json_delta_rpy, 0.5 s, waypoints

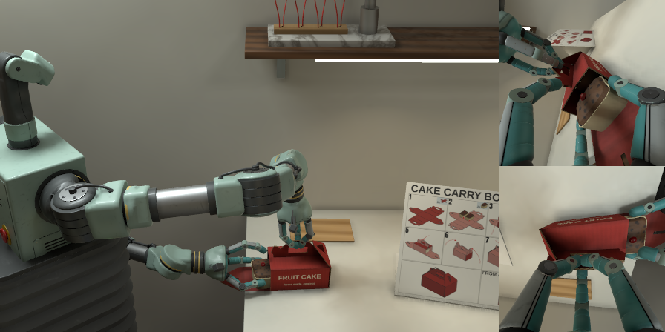R 595 -295 118, 13 -5 -99, -28 96 -9, 0, tips 0 -7 146, 6 1 145, -8 5 147. L 508 -241 59, 81 -58 -7, -53 -68 -50, 83, tips 0 53 147, 37 -21 147, -45 -28 147. Base. Camera -366 -1282 1102, 55 68 -48, 78 -63 0

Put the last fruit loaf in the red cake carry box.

{"right": {"position": {"x": -0.2, "y": 0.3, "z": 0.8}, "rotation": {"roll": -0.1, "pitch": -0.1, "yaw": 0.0}, "grip": 0.08, "thumb": {"thumb_x": 0.0, "thumb_y": 16.4, "thumb_z": -9.5}, "index": {"index_x": -19.3, "index_y": -8.5, "index_z": -13.7}, "middle": {"middle_x": 22.6, "middle_y": -14.3, "middle_z": -16.9}}, "left": {"position": {"x": 0.6, "y": 34.4, "z": 15.9}, "rotation": {"roll": 0.0, "pitch": 0.1, "yaw": -0.5}, "grip": 0.49, "thumb": {"thumb_x": 0.0, "thumb_y": -3.0, "thumb_z": 0.0}, "index": {"index_x": 1.4, "index_y": -1.1, "index_z": 0.0}, "middle": {"middle_x": 3.5, "middle_y": 3.5, "middle_z": 0.0}}}
